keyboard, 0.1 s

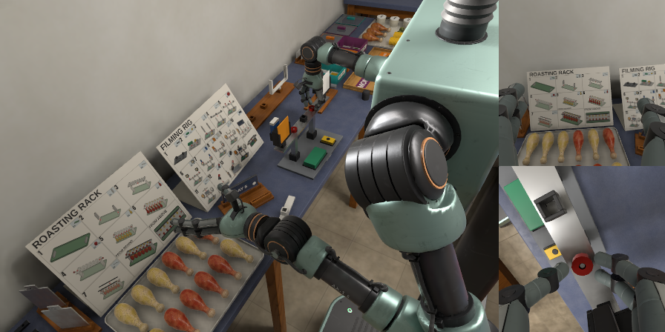R 158 824 1164, 0 100 0, -56 0 83, 29, tips 0 -24 144, 12 22 146, -12 22 146. L -177 617 516, -80 18 57, 59 11 80, 126, tips 0 75 145, 12 -74 147, -12 -74 147. Base. Camera 1000, -8 69 72, 99 11 0

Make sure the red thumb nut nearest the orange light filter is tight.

R> a7 r7 s8 q1 z6 middle 0 1 0
